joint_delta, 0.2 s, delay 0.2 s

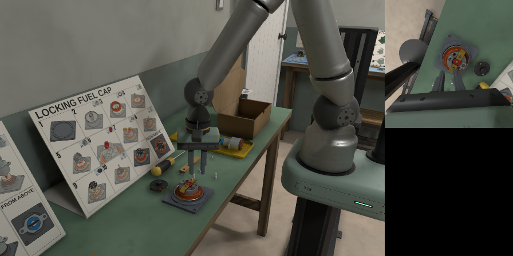R joints 54 19 1 129 0 32 96, 271 -305 878, 1 0 -100, 52 -85 1, 20. Torso joints 487. Base. Camera 915 37 1327, -80 -45 -40, -49 87 1

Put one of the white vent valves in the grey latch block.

R611487562564461455172500 B500500500
